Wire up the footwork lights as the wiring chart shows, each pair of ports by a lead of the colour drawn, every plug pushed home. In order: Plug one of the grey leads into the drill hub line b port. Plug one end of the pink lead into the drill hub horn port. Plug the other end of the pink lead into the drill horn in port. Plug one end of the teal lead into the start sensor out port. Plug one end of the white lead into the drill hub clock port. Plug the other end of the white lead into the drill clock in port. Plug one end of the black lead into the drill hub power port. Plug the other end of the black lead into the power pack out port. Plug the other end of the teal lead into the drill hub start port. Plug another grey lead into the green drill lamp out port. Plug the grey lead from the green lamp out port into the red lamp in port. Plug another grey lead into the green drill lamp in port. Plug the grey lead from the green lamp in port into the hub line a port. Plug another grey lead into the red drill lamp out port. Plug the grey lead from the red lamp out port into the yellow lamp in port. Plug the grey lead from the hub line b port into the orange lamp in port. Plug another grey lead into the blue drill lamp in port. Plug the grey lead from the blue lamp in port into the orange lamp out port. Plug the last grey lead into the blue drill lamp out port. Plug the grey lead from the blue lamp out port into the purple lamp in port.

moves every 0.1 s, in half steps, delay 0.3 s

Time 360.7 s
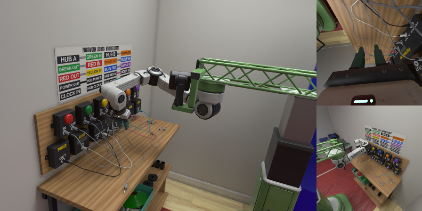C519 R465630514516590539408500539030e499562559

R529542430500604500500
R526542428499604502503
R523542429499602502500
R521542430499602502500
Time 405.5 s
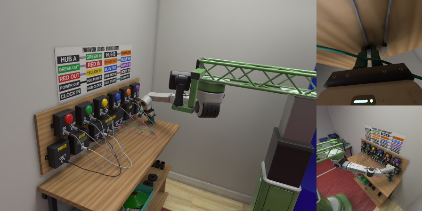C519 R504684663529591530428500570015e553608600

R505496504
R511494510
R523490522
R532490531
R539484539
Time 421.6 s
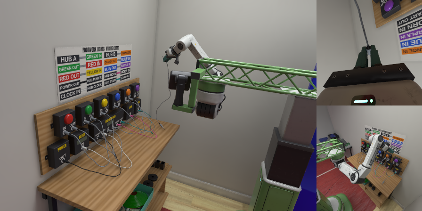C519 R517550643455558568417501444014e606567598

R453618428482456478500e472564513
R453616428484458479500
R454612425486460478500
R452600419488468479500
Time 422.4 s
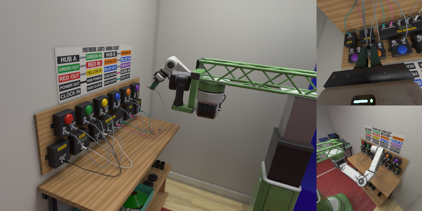C519 R498595614450583523459500409014e596592603

R437554414496500489500
R428550443495500491500
R416546473
R411542506499500497500
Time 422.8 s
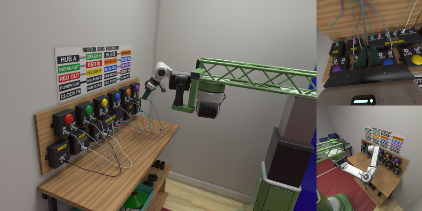C519 R484610592458589516464500407014e582594605

R413540524e429514490
R425532531
R442522523
R464510516
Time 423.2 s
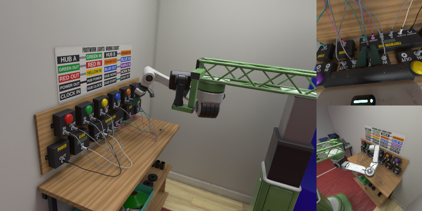C519 R467620588462591515464500407014e565595605

R480506508
R493500505
hold
hold
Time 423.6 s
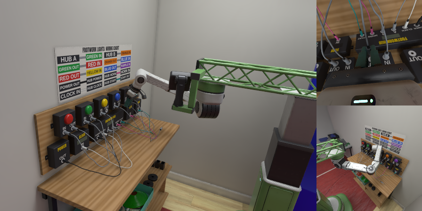C519 R456624592462591515464500407014e555596603

hold
hold
R497500501
R495500502
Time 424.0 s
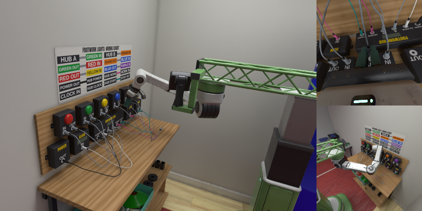C519 R456624593461591515464500407014e554596603

R492500503
R489498504
R487498505
R487500505
R484500506
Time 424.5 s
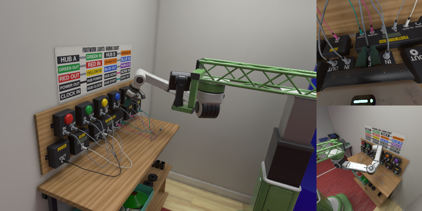C519 R455624593461591515464500407014e554596602

R481500507
R479498507
R479498507
R476498508
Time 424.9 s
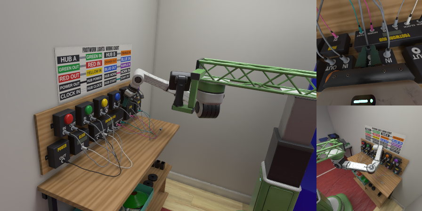C519 R452624594462591515464500407014e551596602

R476500508
R475500510
R481500507
R487500505
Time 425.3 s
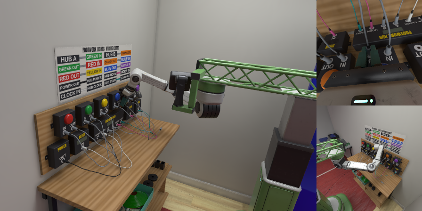C519 R449624595463592515464500407014e548594601

hold
hold
R493500501502500505516
R498500499
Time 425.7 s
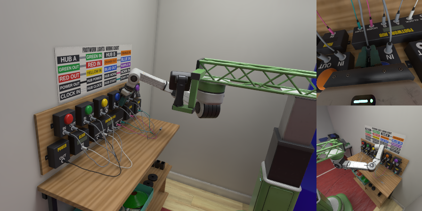C519 R446624596463592515464500407014e546594600

hold
R498498499
hold
hold
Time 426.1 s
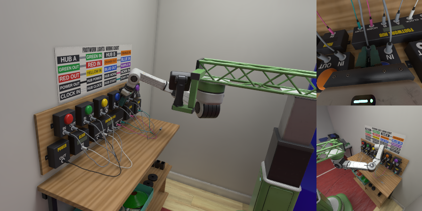C519 R446624596462591515464500407014e546594601

hold
hold
hold
R505492498
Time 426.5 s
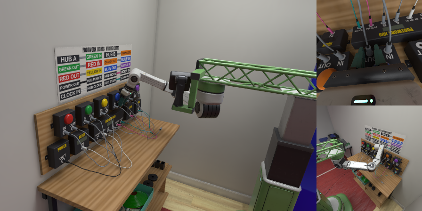C519 R446624596461591515464500407030e547594601

R514482494
R533468487e523496507
R552460481
R572458475
R589464472500504500500
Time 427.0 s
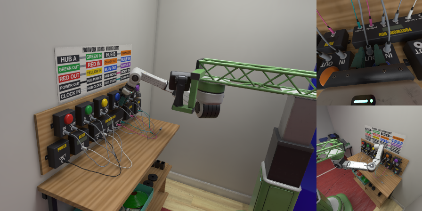C519 R447623596461591515464500407030e548593601

R600486486498516499500
R601510507498528499500e582516511
R599538534498542499500e584530505
R596558553500554500500e582538500
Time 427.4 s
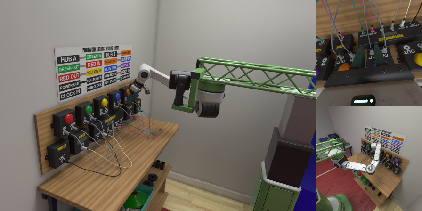C519 R464614590461591517462500408030e558591604

R593568565500560500500
R590572566501562498500e576512495
R590570566499562497500e577504493
R592570567500562500500e569520487
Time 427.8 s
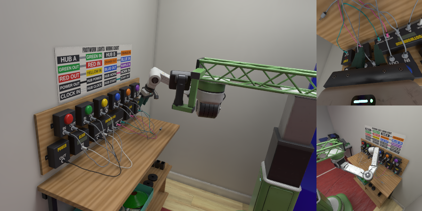C519 R484623598468590528434500425030e575597605

R590572566500562500500e561540483
R584576565500562500503
R574582567500560500500
R564586569501558498500
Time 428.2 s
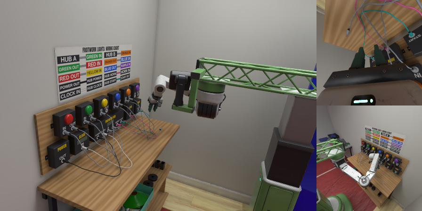C519 R501636611481591538410500456030e591601603

R547586567501554498500e502546487
R533584560500548500500e487546489
R518566546500534500500e486536493
R509544531500522500500
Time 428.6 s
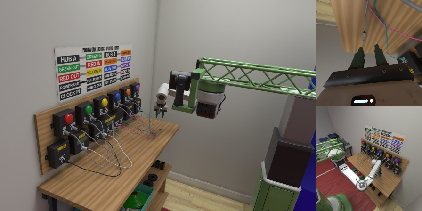C519 R518655627501591542400500503033e600610599

R502520514
hold
hold
R500498500
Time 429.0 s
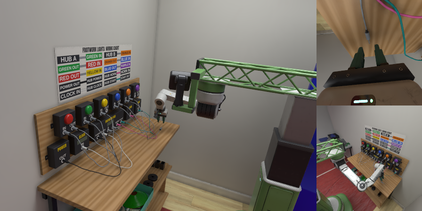C519 R522668636511591540403500526033e597617598

hold
R500506500
R500518500
R501536498
R503554499
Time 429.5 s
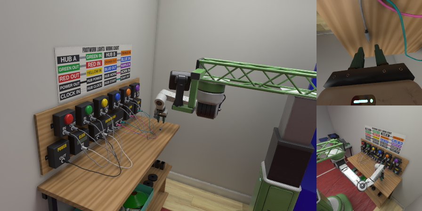C519 R522668636511591541403500526033e597618598

R503560499501502498500
R500552500e497530488
R498538499500500500467
R500522500
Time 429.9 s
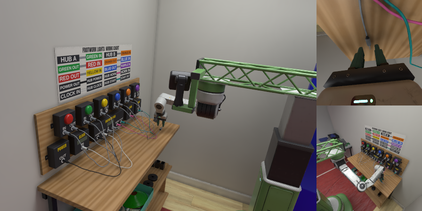C519 R522677636511591541403500526033e597621597

R501510498
hold
R500500500
hold
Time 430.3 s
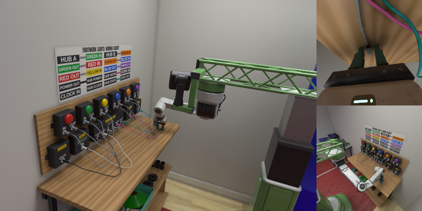C519 R522684636511591541404500526033e596625595

hold
hold
hold
R500484500
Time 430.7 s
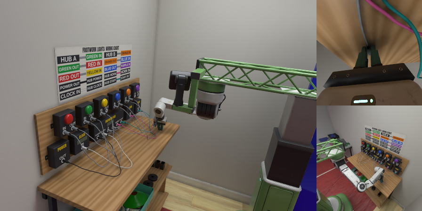C519 R522684636511591541404500526014e596625595

R500466500
R500440500
R500418500500504500500
R501398498500518500500e489428528
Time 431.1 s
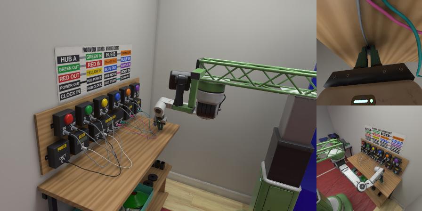C519 R522683636511591541404500526014e596625595

R502390496500536500500e475392537
R502380496500562500500e452366539
R501374494498584499500e436354531
R498370490498596499500
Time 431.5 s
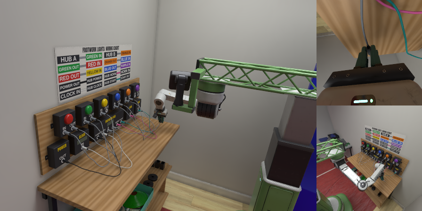C519 R522667635513591540405500531014e596615599

R499370488500602500500
R497382488500604500500e435336488
R495398487499604497500e439316475
R495416491503612499500e446368474
